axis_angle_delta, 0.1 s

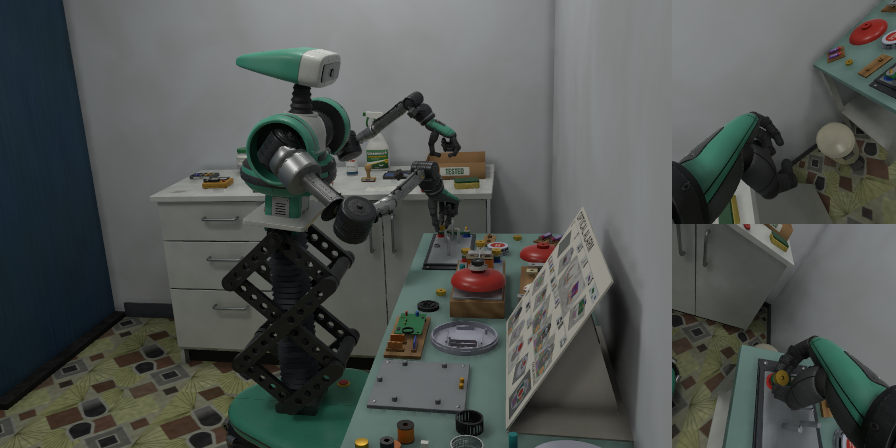R 442 56 46, -1 0 -100, 42 91 0, 19, tips 15 31 124, 24 64 125, 6 66 125, -9 41 58, -22 41 52. L 431 363 192, 0 0 -100, -100 9 0, 12, tips 18 -28 106, 18 -66 108, 6 -43 74, -9 -40 66, -22 -39 59. Base. Camera 647 -1959 648, -25 93 -28, 97 24 -7

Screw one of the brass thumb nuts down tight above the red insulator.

right position: 0.2 -0.1 0.0; rotation: 0.00 0.00 1.00 28.5; gripper: 2.3; thumb: 0.0 -0.1 0.0; index: 0.0 0.1 0.0; middle: 0.0 0.3 0.0; ring: 0.0 0.0 0.0; little: 0.1 0.0 0.0
left position: 0.0 0.0 0.0; gripper: 1.2; index: 0.0 0.0 -0.1; middle: 0.0 0.0 0.0; ring: 0.0 0.0 0.0; little: 0.0 0.0 -0.1
base: 0.0 0.0 0.0
